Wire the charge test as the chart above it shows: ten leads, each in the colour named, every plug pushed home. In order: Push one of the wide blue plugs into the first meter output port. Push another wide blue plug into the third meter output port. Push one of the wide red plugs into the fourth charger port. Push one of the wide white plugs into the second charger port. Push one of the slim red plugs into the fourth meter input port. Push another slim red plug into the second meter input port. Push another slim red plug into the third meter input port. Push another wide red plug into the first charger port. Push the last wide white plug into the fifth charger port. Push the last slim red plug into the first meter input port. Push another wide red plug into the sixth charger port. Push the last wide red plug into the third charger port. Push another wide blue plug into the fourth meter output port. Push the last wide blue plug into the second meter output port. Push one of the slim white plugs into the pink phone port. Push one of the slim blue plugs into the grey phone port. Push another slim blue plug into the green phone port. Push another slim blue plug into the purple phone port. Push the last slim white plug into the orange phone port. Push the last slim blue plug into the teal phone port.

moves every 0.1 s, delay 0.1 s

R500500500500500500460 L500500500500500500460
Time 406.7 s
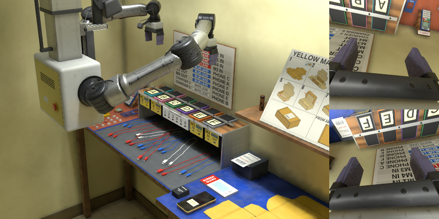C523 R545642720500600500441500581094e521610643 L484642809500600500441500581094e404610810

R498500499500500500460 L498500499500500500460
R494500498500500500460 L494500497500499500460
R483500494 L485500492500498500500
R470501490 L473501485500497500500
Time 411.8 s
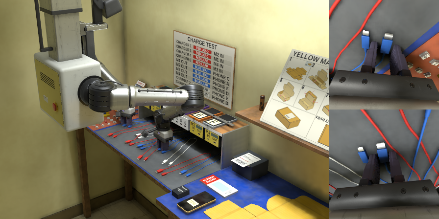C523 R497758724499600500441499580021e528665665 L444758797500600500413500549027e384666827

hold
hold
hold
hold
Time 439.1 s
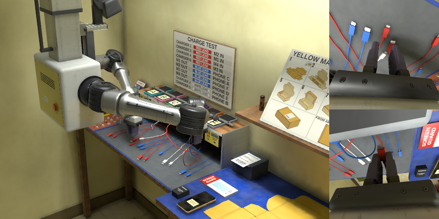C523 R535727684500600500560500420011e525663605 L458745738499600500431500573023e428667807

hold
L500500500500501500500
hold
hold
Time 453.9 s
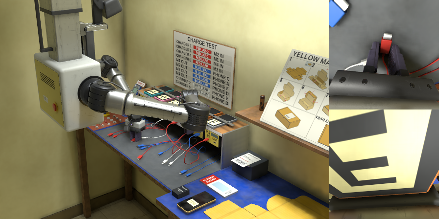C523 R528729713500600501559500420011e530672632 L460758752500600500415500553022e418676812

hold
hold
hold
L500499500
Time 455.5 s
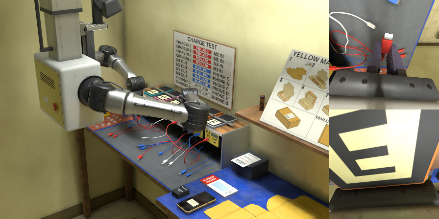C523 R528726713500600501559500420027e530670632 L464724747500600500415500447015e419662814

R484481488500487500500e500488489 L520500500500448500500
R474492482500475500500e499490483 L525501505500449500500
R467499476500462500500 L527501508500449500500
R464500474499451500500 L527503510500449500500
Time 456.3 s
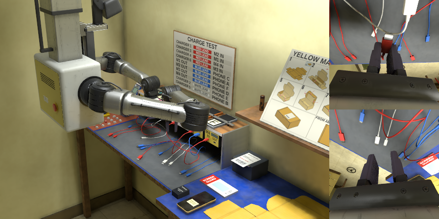C523 R506718697500600501600500505027e529665618 L482726752500600500547500412015e425670809

R490500493500444500500e499495499 L503502502501494500500
R496501498499445500500 L501500501
R499504500499445500500
R500510501500445501500
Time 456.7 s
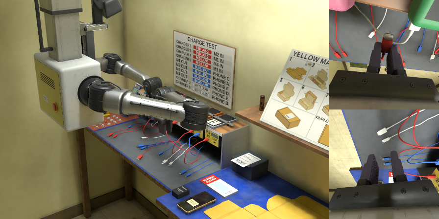C523 R500718693500600500563500578027e528663616 L484728753500600501560501420015e425671809

R500521500500444501500e500505503
R500531500500444500500e501507504
R500538500500444500500e500512507
R500542500500445500500e500514508
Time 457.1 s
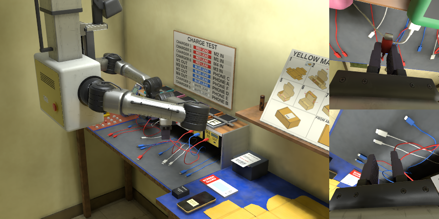C523 R500727693499600500483500599027e529665618 L484728753500600501559501419015e425671809

R500539500501449500500e500511508
R500532500500455500500
R500520500500469499500
R500510500500483500500
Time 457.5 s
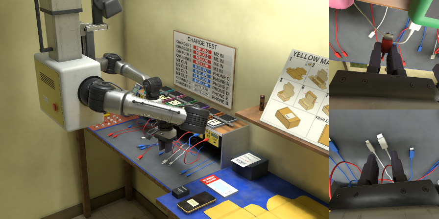C523 R500744693500600499419500559027e529670621 L484727753500600501559501419015e425671809

R500504500
R500501500500499500500
hold
hold
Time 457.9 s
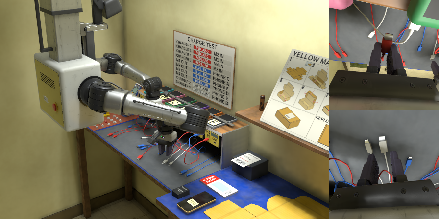C523 R500746693500600499411500546027e529671622 L484727753500600501559501419015e425671809

R501502501 L503501502
R502505502 L507502505
R502512504500501500500 L510503508499500499500
R503518505 L512503509
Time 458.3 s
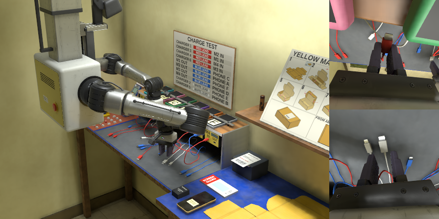C523 R501749694500600499412500547027e529673624 L486728755500600500559500420015e426671808

R502520504501501500500 L511502508
R501519502 L510501507
R500513500 L507501505
R500507500 L506500504
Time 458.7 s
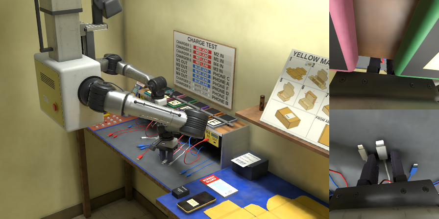C523 R501757695500600500412500548027e528676625 L490729758501600500559499420015e426671808

R500503500 L505500504
L505500504
L508498505
L510498507
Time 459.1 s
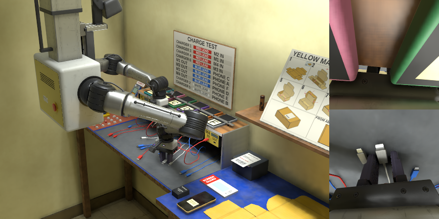C523 R501758695500600500412500548027e528677626 L492729759500600500559500419015e427671807

L510497507
L509497507
hold
L506498504
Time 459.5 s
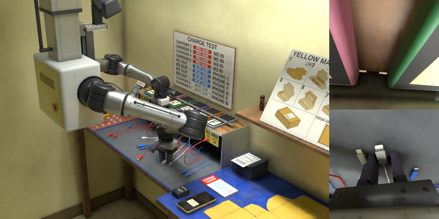C523 R500758695500600500412500548027e528677626 L493729760499600499559500419015e427671807

L503499502
L501499501
hold
hold
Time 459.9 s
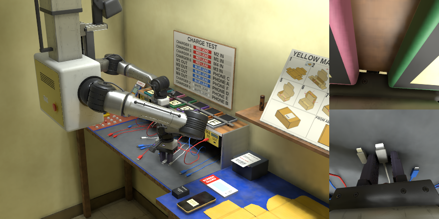C523 R501758695500600500412500548027e528677626 L493729760500600500559500419015e427671807

R500500501500500500473 L501499500501500500510
L501499500500500500508
Le500496501
hold
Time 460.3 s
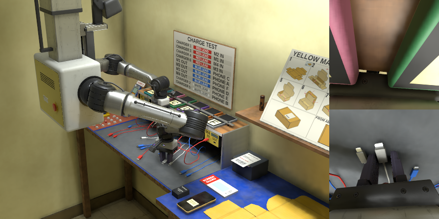C523 R501758695500600500412500548024e528678626 L493729760500600499559500420019e427671807

hold
hold
L499499501
L500494501
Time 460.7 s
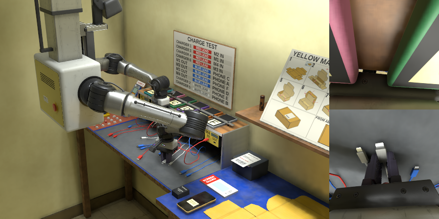C523 R501758695500600500412500548015e528678626 L493729760500600500559499420023e428670807

L499488500
L497480498
R500499500 L492475495500503500500
R500497500 L480481491500512500500
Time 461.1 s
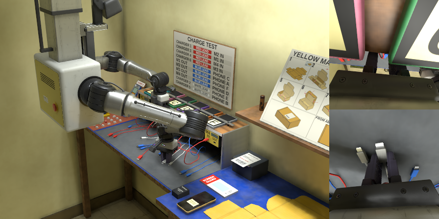C523 R501758695500600500412500548015e528678626 L492722759501600500559499419023e427668808

R500493500500501500500 L466492487501524500500
R499483500500504500500 L455498489500538500500
R499473501500510500500 L448500493500548501500
R498466504500523500500 L444500496500553501500
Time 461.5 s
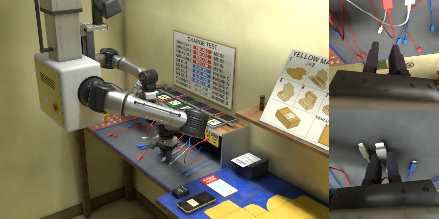C523 R501752695500600500415500552015e528676625 L476718754501600500518500402023e421664813

R496463506499536500500e502487500 L442501498500555500500e470493519
R494462508499545500500e503488504 L441505500500556500500e468494517
R492463511500550500500e503491507 L443511501500556501500e468499515
R492466511500552500500e503493509 L451522506500555501500e468507512
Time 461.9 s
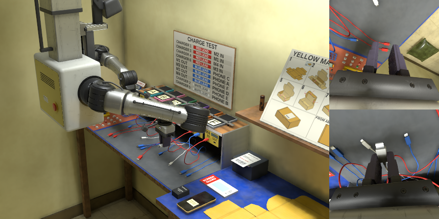C523 R499736698500600500457500590015e529670624 L451720754501600500439501420023e408662820

R492470511500552500500e503494510 L460532511500555501500e468510511
R492479511500552500500e502499512 L471539515500555501500e473511508
R492489511500552500500e501504513 L482541517500554500500e480509505
R493496511500553500500e500508513 L490538513500551500500e491507502
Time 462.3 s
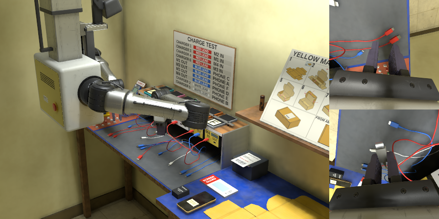C523 R495724703500600500533500594015e530668629 L435734758500600500400500492023e395666825

R493499512500553500500e500509514 L494532507500545500500e500505499
R496501514500552500500e500509515 L498521503500530500500
R500501517501552500500e499509515 L500510501500516500500
R506500521500552500500e499508517 L500503501
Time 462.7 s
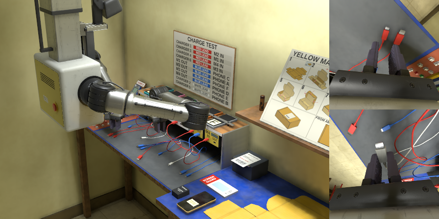C523 R493724709500600500591500542015e530672635 L433746761500600500411500546023e393668825

R512500525500552500500e499508518 L500501500500502500500
R516501526500552500500e499507517 L500500500
R517503525500551500500
R517506520500548499500
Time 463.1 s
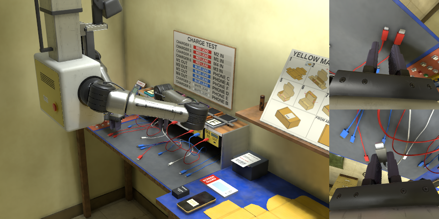C523 R499725721499600500590500456015e529676645 L433747761500600500413500550023e393668825

R514508515500542499500
R509507509501529500500
R505504504501516500500
hold
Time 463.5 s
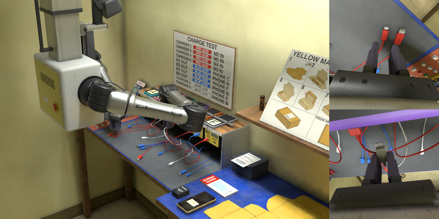C523 R504727725500600500561501420015e528680647 L433747761500600500413500550023e393668825

hold
R500500500500500500500
hold
R501501501
R503502502 L501502501
R506502505 L501505502
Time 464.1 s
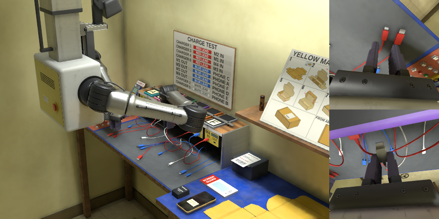C523 R504727725500600500560500420015e528680647 L433747761500600500413500550023e393668825

R510503507 L502512502501502500500
R513503509 L502518503
R512502508 L502520502500501500500
R510501507 L501519501
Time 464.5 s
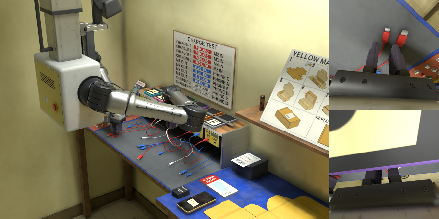C523 R508729728500600500560500420015e528680649 L434752762500600501414499551023e394671824

R508500506 L500514500500501499500
R506500504 L500507500
R505500504 L500503500500500500500
R505500504
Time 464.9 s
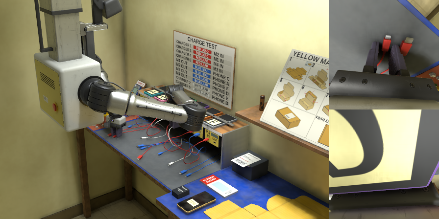C523 R511729731500600500560501420015e528680651 L434758763500600500415500552023e394675824

R507500505
R510499507500501499500
R510499507
R508498506
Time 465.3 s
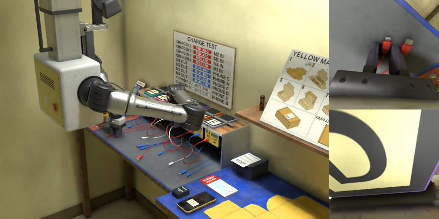C523 R513729732499600500559500420015e528679652 L434758762500600500415500552023e394675823

R507499505
R506499504
R504500503
R502501501501500499500
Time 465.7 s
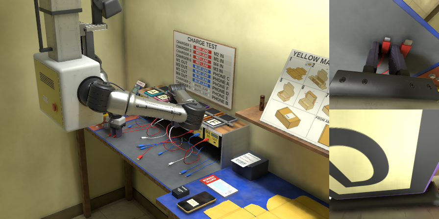C523 R513729732499600499559500419015e528679653 L434758762500600500415500552023e394675823

R501501501
hold
hold
R500500500
hold
